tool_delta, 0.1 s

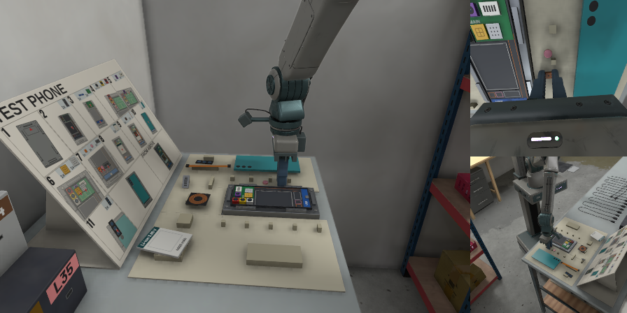R 105 376 649, 0 100 0, 6 0 100, 11. Camera 390, 0 44 90, 100 1 0

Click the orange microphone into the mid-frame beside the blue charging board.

R500500496500500500489
